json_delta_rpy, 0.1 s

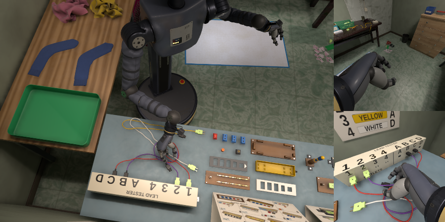R 583 -286 86, 64 7 -77, 11 -99 0, 22, tips 15 21 125, 15 72 125, 6 44 74, -10 40 66, -22 39 59. L 287 558 247, 57 25 -78, 40 -92 0, 21, tips 15 -22 124, 16 -73 126, 7 -43 74, -10 -41 66, -22 -39 60. Base. Camera 825 -459 1383, -35 20 -92, 45 89 2

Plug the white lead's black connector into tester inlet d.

{"right": {"position": {"x": 0.1, "y": -0.9, "z": -0.5}, "grip": 0.21, "thumb": {"thumb_x": -0.3, "thumb_y": 2.5, "thumb_z": 0.2}}}
